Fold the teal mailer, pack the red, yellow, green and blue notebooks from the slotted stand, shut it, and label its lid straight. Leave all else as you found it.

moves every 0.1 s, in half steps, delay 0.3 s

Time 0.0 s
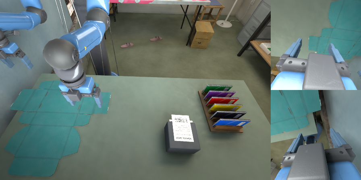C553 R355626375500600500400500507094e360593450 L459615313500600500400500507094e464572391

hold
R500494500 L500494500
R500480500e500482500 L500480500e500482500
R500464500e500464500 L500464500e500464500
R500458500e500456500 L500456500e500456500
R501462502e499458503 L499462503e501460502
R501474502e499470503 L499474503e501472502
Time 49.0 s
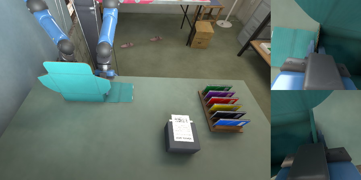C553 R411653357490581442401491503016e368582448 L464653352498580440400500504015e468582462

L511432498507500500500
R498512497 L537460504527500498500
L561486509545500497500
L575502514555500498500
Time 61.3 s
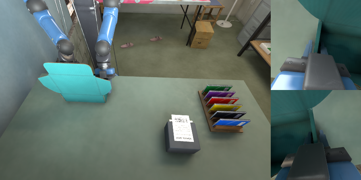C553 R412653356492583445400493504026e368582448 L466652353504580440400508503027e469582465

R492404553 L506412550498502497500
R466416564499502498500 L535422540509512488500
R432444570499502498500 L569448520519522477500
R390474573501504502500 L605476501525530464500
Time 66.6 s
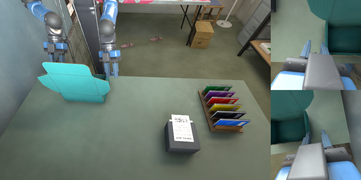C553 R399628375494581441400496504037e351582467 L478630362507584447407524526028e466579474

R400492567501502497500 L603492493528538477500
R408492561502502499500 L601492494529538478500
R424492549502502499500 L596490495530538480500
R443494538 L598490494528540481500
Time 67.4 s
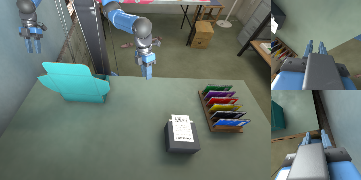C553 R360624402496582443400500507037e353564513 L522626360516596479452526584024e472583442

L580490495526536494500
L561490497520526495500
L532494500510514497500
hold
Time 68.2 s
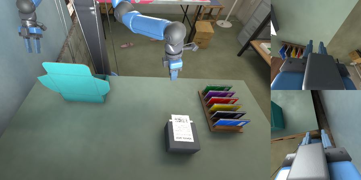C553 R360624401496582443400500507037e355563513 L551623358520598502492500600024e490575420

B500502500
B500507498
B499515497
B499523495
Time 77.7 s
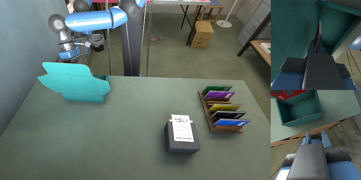C553 R428624402490582444402500518037e435563514 L437623355518589459506541591012e498570416

L498574485491500501500
L500560488491500501500
L500542493492500502500
L500520496
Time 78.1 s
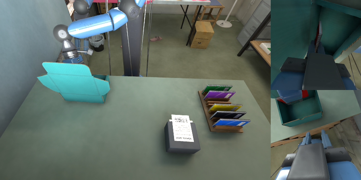C553 R428624402490582444402500518037e435563514 L437635352518587455506545589012e496569415

hold
hold
hold
L500500500
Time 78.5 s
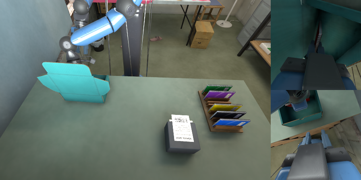C553 R428624402490582444402500518037e435563514 L437645350518585450505550586012e494567414

L500500500500500500528
hold
hold
hold
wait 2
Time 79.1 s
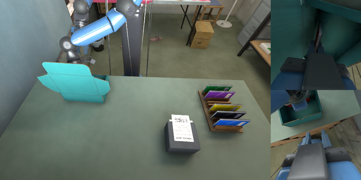C553 R428624402490582444402500518037e435563514 L437645350518585450505550587013e494567414

L502506511509500499500
L503518529524500498500
L502524543536500498500
L500522548540500497500
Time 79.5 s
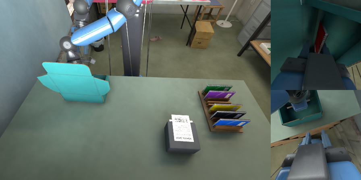C553 R428624402490582444402500518037e435563514 L437645350518585450505550586040e494567414

L498490540534500499500
L495434526
L514408513504500500500
L566430498503500498500
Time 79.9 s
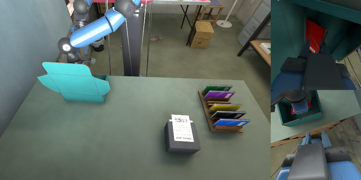C553 R428624402490582444402500518037e435563514 L438649359519594471506528596040e492565411

L610460487
L630478480503498498500
L635486477505498497500
L634490475
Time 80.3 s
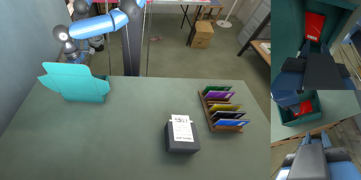C553 R427624402490582444402500518037e435563514 L443634362519596479506520598040e501571414

L631490475502500496500
L631492475504498495500
L633492474503498498500
L633492471503498498500
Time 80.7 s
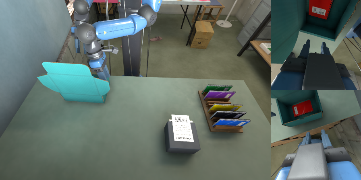C553 R428624402490582444402500518037e435563514 L472630357520596483506517598040e520579420

L634494468503498498500
L632496469505500497500
L632494469505500497500
L632494469503498498500
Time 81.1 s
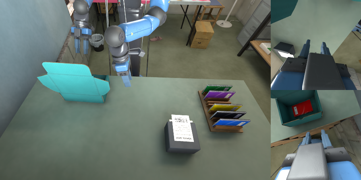C553 R428624402490582444402500518037e435563514 L500629351521597486505513599040e532582425

L631496467503498498500
L631496467503498498500
L632494469503498498500
L632494469503500498500
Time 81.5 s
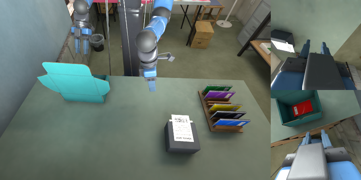C553 R428624402490582444402500518037e435563514 L529628344521597491505509600040e537582426

L632494469503500498500
L632494469503498498500
L633494471503498498500
L633492471503500498500
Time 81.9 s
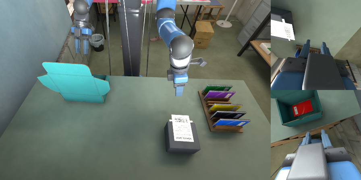C553 R428624402490582444402500518037e435563514 L558627337520598494504505600040e541581420

L632492472503500498500
L632492472503498498500
L618502475
L583522484
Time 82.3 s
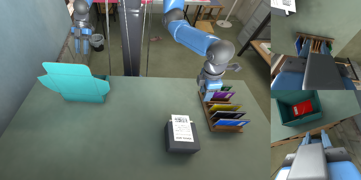C553 R428624402490582444402500518037e435563514 L586625331520598497504502600040e550578408

L546532492501500497500
L520518498
hold
hold
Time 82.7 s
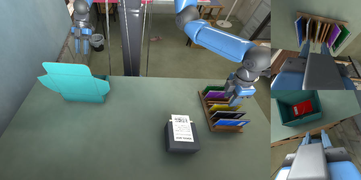C553 R428624402490582444402500518037e435563514 L610627326520598499503500600040e561571397

hold
L500502500
L500504500500500500484
L499522503500498500500
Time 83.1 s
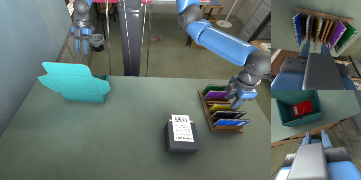C553 R428624402490582444402500518037e435563514 L613629325521598499504500600040e563570396

L497546506500496500500
L497556506
L498554501
L500534500
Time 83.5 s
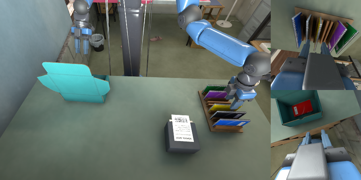C553 R428624402490582444402500518037e435563514 L613631326521598499503500600040e562570396

hold
L500500500
hold
hold
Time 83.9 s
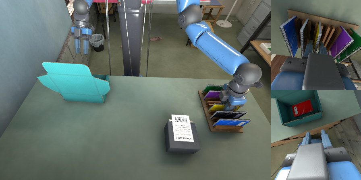C553 R428624402490582444402500518037e435563514 L612642326521598500502500600024e563570396

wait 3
L502498499
hold
hold
L500500500500500500484
hold
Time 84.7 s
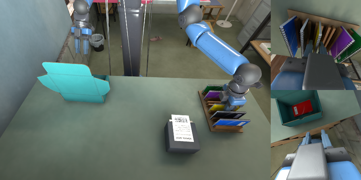C553 R428624402490582444402500518037e435563514 L612642326521598499502500600024e563570396

hold
hold
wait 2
L501498502
L501476502500500500496
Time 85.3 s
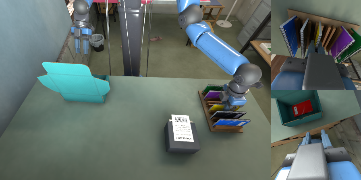C553 R428624402490582444402500518037e435563514 L612642326521598500502500600013e563570395

L500448500
L498420501
L492404502
L460410512498500501500
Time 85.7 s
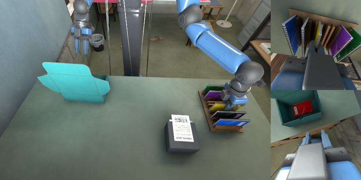C553 R428624402490582444402500518037e435563514 L613639326521598499502500600012e563570396

L420430521494500501500
L392458528489500502500
L378476534488500503500
L374488534490500503500
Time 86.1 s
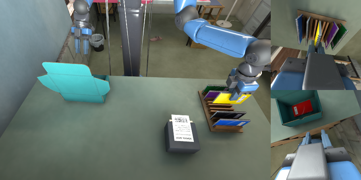C553 R428624402489582444402500518037e435563514 L607620328521598497502502600012e560572399

L373492532490500503500
L374496530490500503500
L374498530493502504500
L373500528495502503500
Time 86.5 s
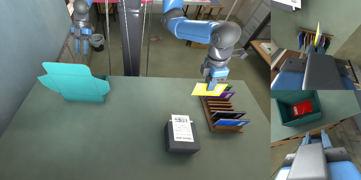C553 R428624402490582444402500518037e435563514 L580614335520597489502511599012e548579413

L373502528495500503500
L370504527495500503500
L369506525
L371506524497502502500
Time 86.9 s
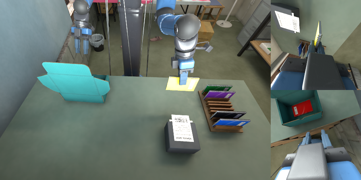C553 R428624402489582444402500518037e435563514 L552614341518597483502517599012e541582426

L372508523
L372510523498500504500
L370510523498500504500
L369510521
